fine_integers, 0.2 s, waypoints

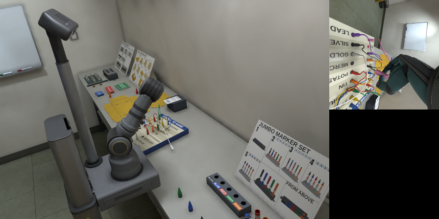R 284 392 193, 53 38 -76, -59 81 0, 2, tips 15 28 90, 15 47 92, 5 38 53. Base. Camera -123 -1073 981, 32 84 -45, 90 -42 -14
28396,39215,19281,-7539,23282,2774,163,1506,2813,9040,1541,4699,9194,513,3772,5311,0,0,0

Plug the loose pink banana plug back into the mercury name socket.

28982,40362,17278,-2721,22494,1295,59,1736,4373,8211,1858,3309,8226,513,3726,5355,8,-14,0
